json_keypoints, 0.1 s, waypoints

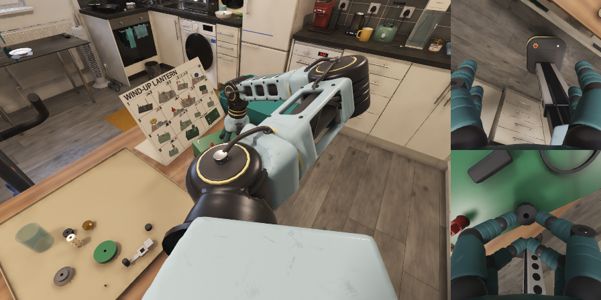R 91 -657 99, 0 0 -100, -97 -23 0, 18, tips 18 -16 130, 19 17 131, -19 6 127, -19 -5 127. L 328 227 344, 0 0 -100, 0 -100 0, 112, tips 19 66 131, 19 -66 131, -19 -66 131, -19 66 131. Base. Head -83 44. Camera 61 -82 624, 9 -71 -69, -99 -12 0
{"right": {"points": [91.5, -656.6, 219.4, 109.6, -652.2, 99.4, 73.1, -661.0, 99.5], "thumb": [18.0, -16.3, 130.1], "index": [18.6, 17.4, 130.6], "middle": [-18.6, 5.7, 126.6], "ring": [-18.6, -5.1, 126.6]}, "left": {"points": [328.0, 227.1, 464.2, 328.0, 161.3, 344.2, 327.9, 293.0, 344.2], "thumb": [18.6, 66.1, 131.0], "index": [18.6, -66.1, 131.0], "middle": [-18.6, -66.1, 131.0], "ring": [-18.6, 66.1, 131.0]}, "base": [0.0, 0.0, 0.000], "head": [-1.450, 0.767]}

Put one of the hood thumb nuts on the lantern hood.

{"right": {"points": [112.5, -664.6, 218.9, 119.7, -673.1, 98.9, 104.4, -655.8, 99.0], "thumb": [18.4, 1.7, 122.4], "index": [18.6, -11.4, 115.9], "middle": [-18.6, -9.1, 118.2], "ring": [-18.6, 9.6, 118.2]}, "left": {"points": [328.0, 226.4, 464.5, 328.1, 160.5, 344.6, 328.0, 292.2, 344.5]}, "base": [0.0, -0.1, -0.001], "head": [-1.448, 0.766]}
